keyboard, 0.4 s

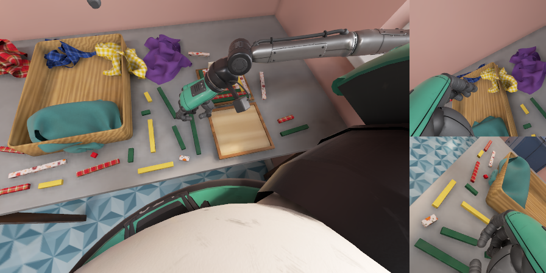R -13 448 274, 3 100 1, -98 3 -19, 9, tips 18 30 106, 18 64 108, 6 43 74, -10 40 66, -21 39 59. L -163 122 300, 0 100 0, 46 0 -89, 96, tips 15 12 123, 21 -106 124, 4 -106 125, -13 -107 122, -28 -104 102. Base. Head -27 61. Camera 549, 3 90 43, 100 -3 0

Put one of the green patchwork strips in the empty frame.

R> a2 f2 s2
